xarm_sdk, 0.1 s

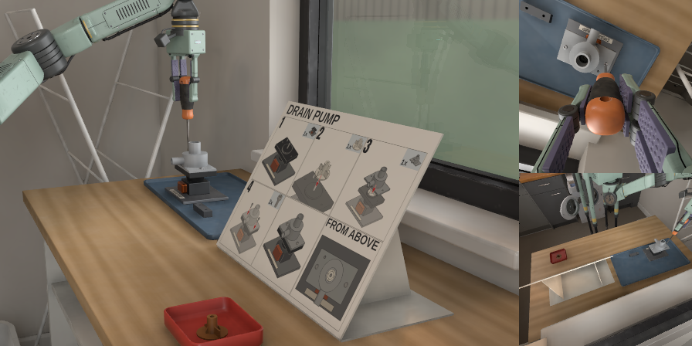R 775 87 244, 1 0 -100, -19 98 0, 31. Base. Camera -20 -1272 403, 58 78 -22, 80 -60 0
arm.set_servo_cartesian([774.6, 87.4, 244.4, -179.9, 0.3, -169.2])
arm.set_gripper_position(217)
base.move(0.0, 0.0, 0.0)

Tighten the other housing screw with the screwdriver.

arm.set_servo_cartesian([775.0, 87.1, 249.9, -180.0, 0.3, -166.4])
arm.set_gripper_position(0)
base.move(-0.1, 0.0, 0.0)
